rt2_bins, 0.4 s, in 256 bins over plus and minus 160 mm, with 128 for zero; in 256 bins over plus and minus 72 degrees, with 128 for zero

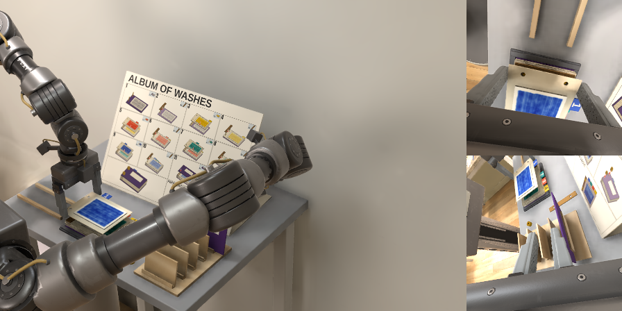R 566 -200 162, -39 69 -61, 89 12 -43, 20. L 408 119 60, 0 0 -100, 99 15 0, 99. Camera -324 -1206 1136, 57 61 -54, 72 -69 -2

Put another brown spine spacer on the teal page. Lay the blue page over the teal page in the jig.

0 139 123 123 127 113 132 209 128 129 126 128 128 128 32
